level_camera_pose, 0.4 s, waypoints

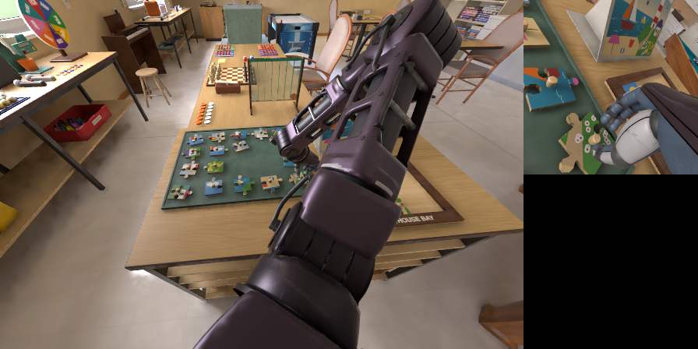R 146 456 428, 0 100 0, 84 0 54, 25, tips 13 20 105, 20 57 105, 5 58 106, -9 33 55, -18 33 49. Base. Head -60 48. Camera 510, 0 74 67, 100 0 0
R536614357500600500584500554025t500500500i500500500m500500500r500500500l500500500 B500500500 E500500

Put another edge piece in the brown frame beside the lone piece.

R536620357500600500584500554010t500506500i499491500m500491500r500500499
